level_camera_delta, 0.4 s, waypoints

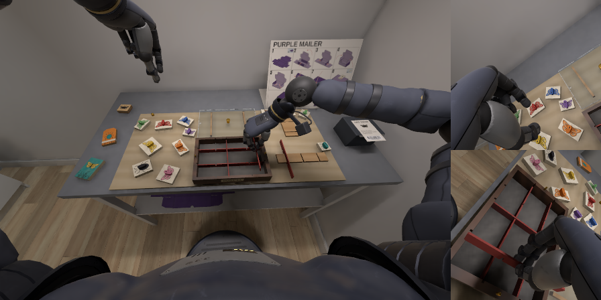R 108 428 321, 11 99 0, -99 11 -5, 0, tips 14 40 124, 23 52 126, 6 53 125, -10 43 56, -22 42 51. L -156 175 348, 0 100 0, 7 0 -100, 14, tips 15 -26 124, 15 -66 126, 6 -44 74, -10 -40 66, -21 -39 60. Base. Camera 523, 0 81 58, 100 0 0

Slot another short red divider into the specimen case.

R482509499501500501500t502516494i498491496m500492496r500500500l501499501 L500500499500500500501t500500500i500499500m500500500r500500500l500500500 B500500499
